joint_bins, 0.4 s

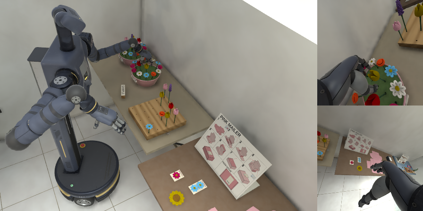R joints 93 107 -50 120 -79 91 -163, 329 -460 496, 0 0 -100, 100 0 0, 96, tips 15 -12 123, 21 106 124, 4 106 125, -13 107 122, -28 104 102. L joints -4 39 22 111 38 -77 -6, 462 478 165, 1 13 -99, -100 0 -1, 33, tips 15 -13 124, 15 -80 126, 6 -44 74, -10 -42 64, -21 -39 59. Torso joints 819. Base. Camera 486 -1147 1321, 4 71 -70, 100 0 7

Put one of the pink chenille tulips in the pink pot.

128 128 128 128 128 128 128 255 128 128 128 128 128 128 128 128 128 128 128 128 128 128 128 151 136 116 139 130 103 146 89 128 128 128 128 128 128 128 128 128 128 129 129 128 128 128 128 128 128 128
